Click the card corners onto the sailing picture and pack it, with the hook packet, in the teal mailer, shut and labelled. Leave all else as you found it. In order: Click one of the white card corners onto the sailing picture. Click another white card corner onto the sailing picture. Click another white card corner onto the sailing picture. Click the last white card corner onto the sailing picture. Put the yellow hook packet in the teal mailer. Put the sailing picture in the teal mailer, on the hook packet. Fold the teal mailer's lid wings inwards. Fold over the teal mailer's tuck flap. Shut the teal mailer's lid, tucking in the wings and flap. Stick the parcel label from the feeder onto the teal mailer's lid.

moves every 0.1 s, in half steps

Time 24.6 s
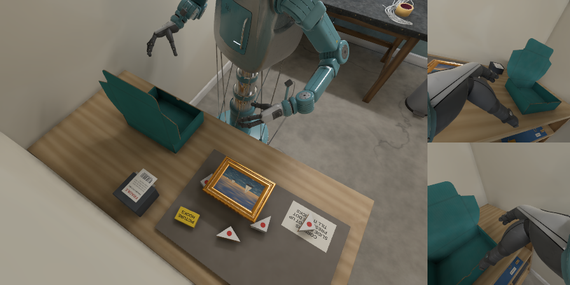C558 R441669473496562422400502506096t515488623i521606624m504606625e474674573 L532685402420544542551512585096t515512623i521394624m504394625e623660460

hold
L490500500492504497500t500494501i500506501m500506500
L477502501480512494500t500489501i500511501m500512500
L461502505468522490500t500489501i500512501m500512500
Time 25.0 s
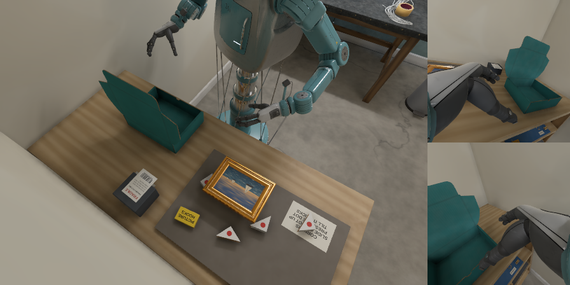C558 R441669473496562422400502506096t515488623i521606624m504606625e474674573 L529686402424550542556518581087t515504624i521403626m504402625e623661458

L448502506457530488500t500487500i500512500m500512500
L441504506451532486500t500488500i500511500m500512500
L439504507450532485500t500488500i500511500m500512500
L438504509450532485500t500487500i500511500m500512500
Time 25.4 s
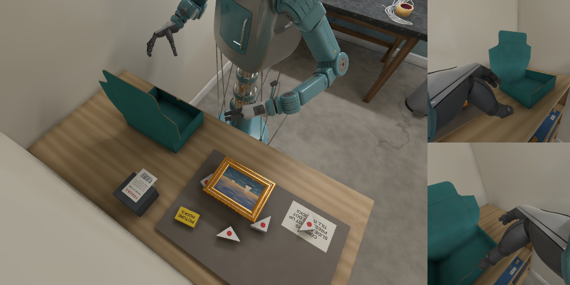C558 R441669473496562422400502506096t515488623i521606624m504606625e474674573 L517687403439571537575535556059t515490624i521417626m504416625e619663446

L438504509450534485500t500489500i500511500m500512500
L440506510450534485500t500495500i500503500m500503500
L440506510451532486500t500491499i500507499m500504499
L440506510451532486500t500501500i500503500m500503500
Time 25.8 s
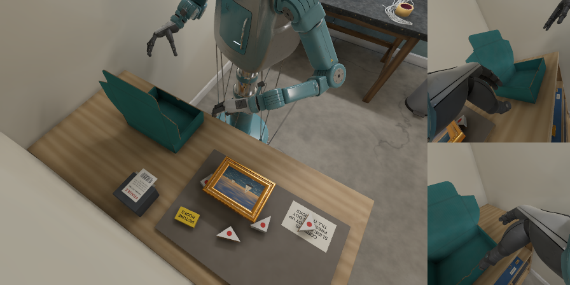C558 R441669473496562422400502506096t515488623i521606624m504606625e474674573 L505689405455587521589541522040t515480624i521425625m504424625e613665432

L440506510450532485500t500497500i500504500m500504500
L442506511450532485500t501489498i500508499m500504499
L442506511451534486500t502473493i499517496m500508498e437510455
L441508513451534486500t500498500i500502500m500501500
